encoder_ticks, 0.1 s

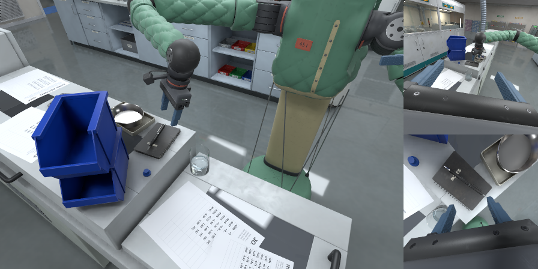R joints 103 54 -100 114 -98 98 85, 732 -311 195, 12 -28 -95, -46 -86 19, 67. L joints 32 41 4 135 -82 66 -15, 588 218 419, 38 -92 -11, -92 -37 -13, 110. Torso joints 765. Camera 1183 103 648, -62 -40 -67, -52 85 -2
3220,2668,914,3348,938,3161,3017,67,2416,2516,2099,3582,1119,2798,1880,110,765

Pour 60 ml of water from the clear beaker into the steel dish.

3215,2625,918,3367,933,3150,3174,77,2417,2516,2100,3582,1120,2798,1881,110,764
